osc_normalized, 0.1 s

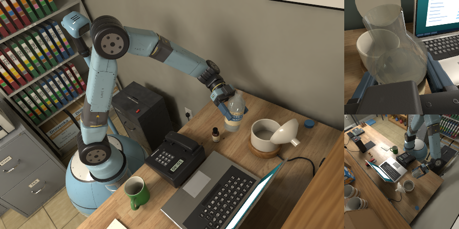R 593 459 152, 88 -31 -37, -24 -94 24, 71. Camera 979 -101 893, -58 39 -71, 70 68 -20

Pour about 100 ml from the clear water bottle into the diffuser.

[0.061, -0.070, 0.031, -0.098, 0.024, 0.026, -0.36]
